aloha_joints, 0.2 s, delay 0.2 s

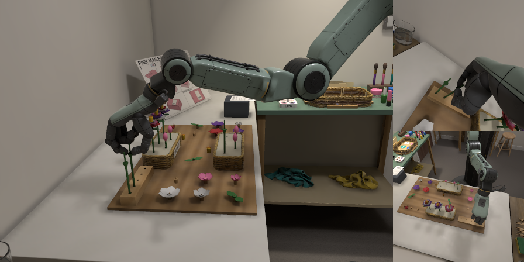R joints -57 36 70 -15 -69 23, 514 601 908, 4 3 -100, 82 57 5, 1, tips 23 40 128, 25 67 131, 8 52 87, -13 49 77. Torso joints 664. Base. Camera -197 1060 1261, 67 -66 -34, -72 -70 -4
[-0.988, 0.631, 1.223, -0.258, -1.206, 0.397, 0.01, 0.023, 0.040, 0.128, 0.025, 0.067, 0.131, 0.008, 0.052, 0.087, -0.013, 0.049, 0.077, 0.664, 0.000, 0.000, 0.000]

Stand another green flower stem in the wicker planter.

[-0.958, 0.568, 1.436, -0.227, -1.346, 0.331, 0.00, 0.023, 0.042, 0.127, 0.025, 0.066, 0.130, 0.008, 0.052, 0.083, -0.013, 0.049, 0.074, 0.663, 0.000, 0.000, 0.000]
